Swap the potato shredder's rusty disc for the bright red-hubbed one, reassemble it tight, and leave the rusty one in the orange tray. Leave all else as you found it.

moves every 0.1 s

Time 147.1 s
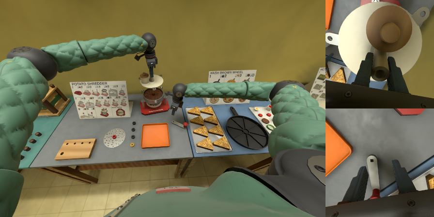C548 R522660385491599504538500592042e645583344 L480607425500600500476500597024e386546339 E486547

R474464531502490506500e483490517 L459477504
R474464531502490506500 L453481504
R475464530502490506500 L452484504
R474464530502490507500 L451483505
R475465529502490507500 L453483505
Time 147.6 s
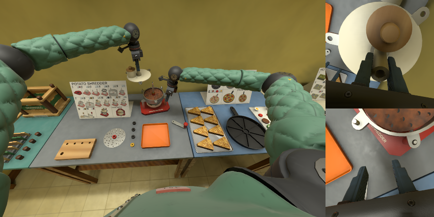C548 R509641402478598504520500598042e638577352 L457598428500600500476500597024e373542331 E486547

R475464530501490507500 L452483505e486495490
R474463530501490507500e474495518 L451485505
R474465530501489507500e473493518 L449486505
R472473532501487508500e471500517 L451487504
R472487531500485510500 L451489504
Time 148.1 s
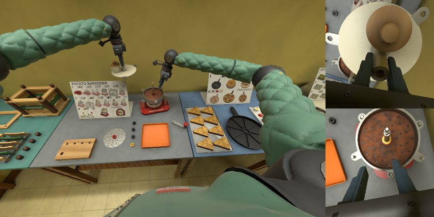C548 R495624420465594499499500600042e626573360 L431591431500600500476500597024e362538324 E486547

R480512521499485510500 L458493504
R489533510499486509500 L468495503
R496538502500490507500 L482496501
R499527498500494505500
R501514497
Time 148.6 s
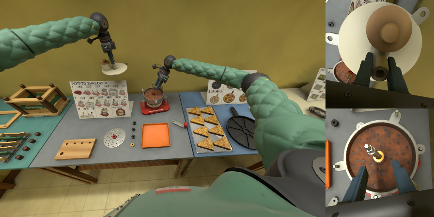C548 R490636426454588489478500598042e621584360 L417589433500600500476500597024e358538319 E486547

R500504498 L500497498
hold
hold
R494506498
R490515496
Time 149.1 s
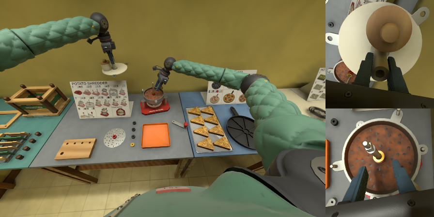C548 R489638426453587489477500597042e620585361 L417589433500600500476500597024e357538320 E486547

R487520495
R487519495
R487519495
R489516496
R493509497
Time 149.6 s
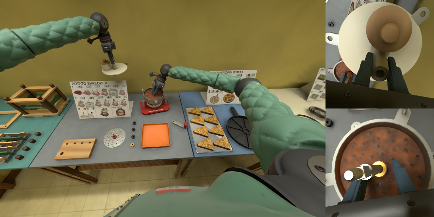C548 R483650424453587488476500597042e615591362 L417589433500600500476500597024e357538320 E486547

hold
hold
R500499499500500500460
R500498499500500500460
R500498499500500500461
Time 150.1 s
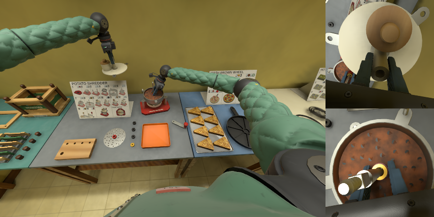C548 R482651424453587488476500597028e615591362 L417589433500600500476500597024e357538320 E486547

hold
hold
R499493498
R499488498
R500485499
R500484499
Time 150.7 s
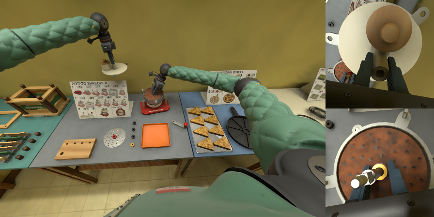C548 R482648423453587488476500597028e615590362 L417589433500600500476500597024e357538320 E486547

R500478499e494492505
R499471499
R499464499
R499460498
R500457499
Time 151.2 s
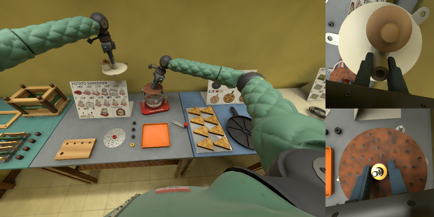C548 R482633424453587488477500597028e617583363 L417589433500600500476500597024e357538320 E486547

R500458499
R500460498
R499467498
R499479499
R499492499
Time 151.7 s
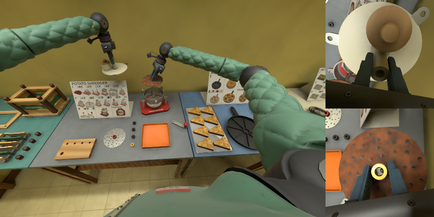C548 R482615424453587488476500597028e617576365 L417589433500600500476500597024e357538320 E486547

hold
R500498499
hold
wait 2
R500497497
hold
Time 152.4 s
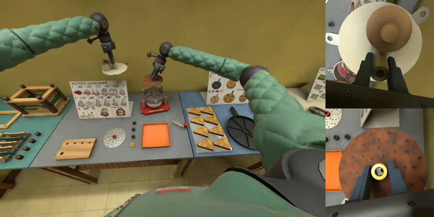C548 R482615423453587488476500597028e617576365 L417589433500600500476500597024e357538320 E486547

hold
hold
R499491488
R498483476500501500500
R498478463500502500500e507492498
R497479453500503500500
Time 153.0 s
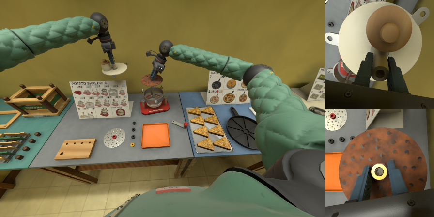C549 R482610414453587489478500598028e621573363 L417589433500600500476500597024e357538319 E486547

R497492448500503500500
R496509448500503500500
R497525455
R497535460499502500500
R497540462499503500500
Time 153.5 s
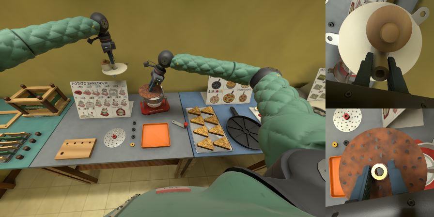C548 R480617390452587492483500599028e627577359 L417589434500600500476500597024e358538320 E486547

R498540463500503500500e503520494
R498539462e500519495
R498539463500502500500e500520495
R498540462500503500500
R498540464
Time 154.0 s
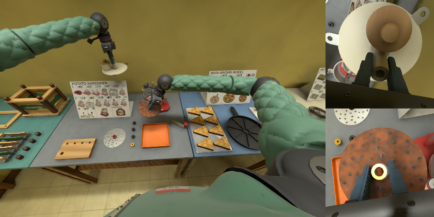C548 R479639371452587494488500599028e630587355 L417589434500600500476500597024e357538320 E486547

R497541463500502500500
R497541463500503500500
R498540463500503500500
R498540463500502500500e495527492
R498535467500502500500e494523493
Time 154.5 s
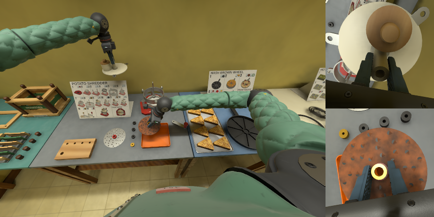C548 R478662352451587496493500600028e629601350 L417589434500600500476500597024e358538320 E486547

R499528473e495520494
R499515484500501500500
R499504494
hold
hold
hold
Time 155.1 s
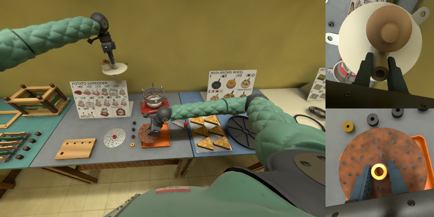C548 R477670345451587497494500600028e629607348 L417589434500600500476500597024e358538320 E486547

hold
R510502501
R520507503
R524511503
R523513503
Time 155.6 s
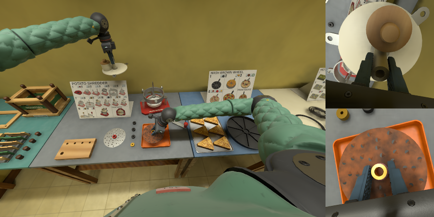C548 R485674346451587497494500600028e635606344 L417589434500600500476500597024e358538320 E486547

R515516502
R506518500e499504498
R500517499e494505501
R499513499500500499514
R499507498
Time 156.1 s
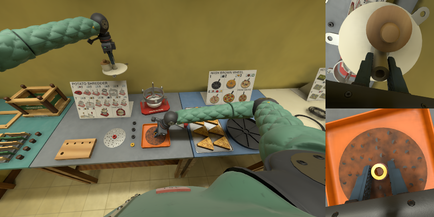C548 R488684347452588497494500600028e637608341 L417590434500600500476500597024e358539321 E486547

hold
hold
hold
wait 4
R499499500
hold
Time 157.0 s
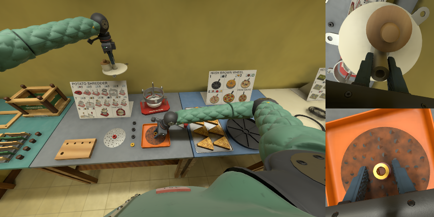C548 R488684347452588497494500600042e637608342 L417590434500600500476500597024e358539321 E486547

hold
hold
R506488499
R510477499
R503469499501499500500
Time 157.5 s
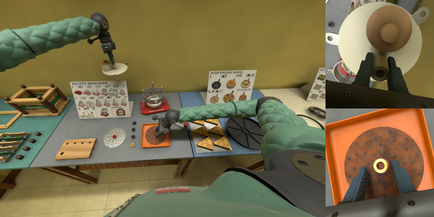C548 R490679347452588497494500600042e640605341 L417590434500600500476500597024e358539320 E486547

R490469498500497500500
R469481497500497500500e470501523
R451492497500496500500e452511529
R443499496500496500500e444517528
R443499497500496500500e442515525
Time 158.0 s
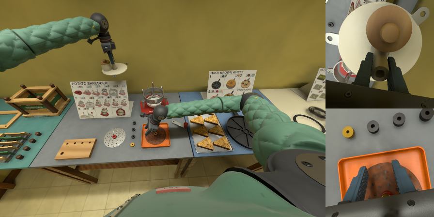C548 R469671346452588494488500599042e624607351 L417590434500600500476500597024e358539320 E486547

R444499496500496500500e442514523
R445499496500497500500e442512520
R446499496501497500500e443511517
R444498496501496501500e441509514
R445499496500496500500e442508512
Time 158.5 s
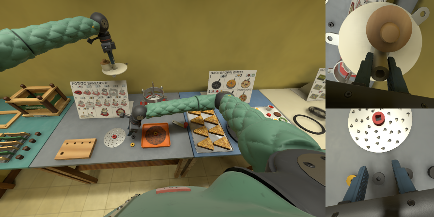C548 R440671345453587490481500598042e594613361 L417589434500600500476500597024e358539320 E486547

R445499497500496500500e442507509
R452499497e449505506
R462498497501498501500
R479498497
R495498499
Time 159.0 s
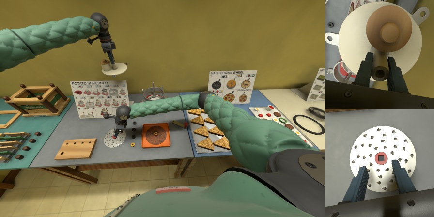C548 R420672344453588489476500597042e571615365 L417590433500600500476500597024e359538320 E486547

hold
hold
hold
hold
hold
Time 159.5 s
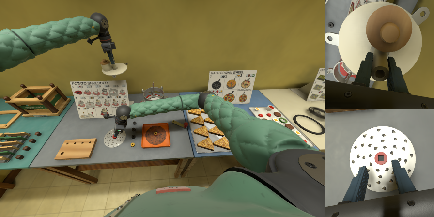C548 R420672344453587489477500597042e571615365 L417589434500600500476500597024e358538320 E486547

R502499499
hold
hold
hold
hold
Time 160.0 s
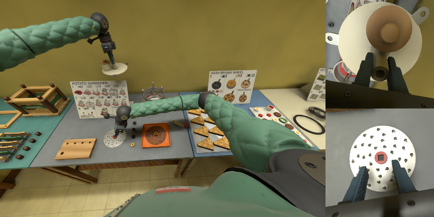C548 R420672344453587489477500597042e571615365 L417589434500600500476500597024e358538320 E486547

R497506499
R492515498
R490520497
R490520497
R491518497
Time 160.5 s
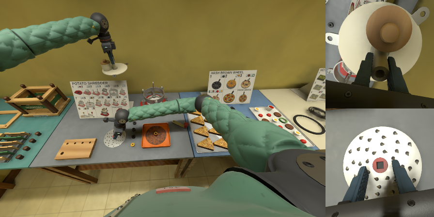C548 R416680344453588489477500597042e567619363 L417589434500600500476500597024e358538320 E486547

R492515498500500500500
R495509498
hold
hold
R502498500500500500460
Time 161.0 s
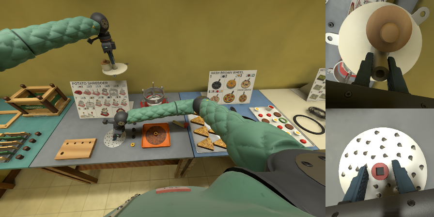C548 R414685343453588489476500597042e564622361 L417589434500600500476500597024e358538320 E486547

R501498500500500500460
R501499499500500500464
hold
hold
hold
R502487500
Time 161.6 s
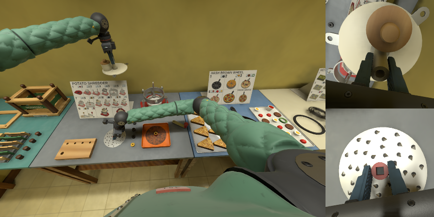C548 R414684343453588488476500597027e564622361 L417589434500600500476500597024e358538320 E486547

R503475501
R508468507500499500500
R514468514
R519465521500498500500e517477511
R523464525500498500500e521474511
